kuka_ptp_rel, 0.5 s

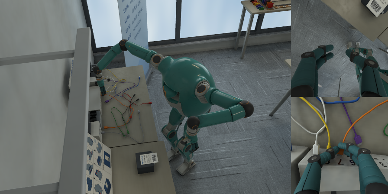R joints 78 98 -90 82 116 -59 -81, 424 -557 800, 1 12 -99, 28 95 11, 3, tips 0 -9 144, 12 5 143, -12 18 149. L joints 84 115 -61 122 -69 82 -60, 361 405 986, 1 -5 -100, 1 -100 5, 30, tips 0 24 145, 12 -23 146, -12 -23 146. Torso joints 432. Base. Camera 1098 1029 2312, -42 -59 -69, -79 61 -5

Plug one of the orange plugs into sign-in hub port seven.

R: GRIP(20.2)
R: SET_thumb({thumb_x 0.0, thumb_y -10.1, thumb_z 1.2})
R: SET_index({index_x 0.0, index_y 11.6, index_z 3.2})
R: SET_middle({middle_x 0.0, middle_y 1.6, middle_z -1.3})
L: GRIP(30.0)
